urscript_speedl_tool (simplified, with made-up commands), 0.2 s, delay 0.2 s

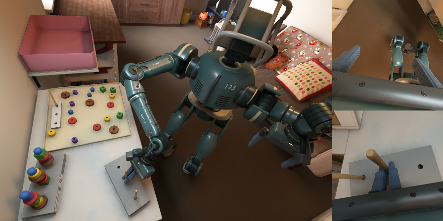R -40 693 208, -52 77 -37, -59 -1 81, 6. L 438 458 245, 0 100 0, -81 0 58, 110. Base. Camera 778, 13 76 64, 98 -17 0

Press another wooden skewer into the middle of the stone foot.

right: speedl(in_tool([-0.040, 0.000, 0.047, 0.00, 0.00, 0.00]), a=5)
right: rq_move(255)
left: speedl(in_tool([0.000, 0.000, 0.000, 0.00, 0.00, 0.00]), a=5)
left: rq_move(0)
set_base([0.000, 0.000, 0.00])
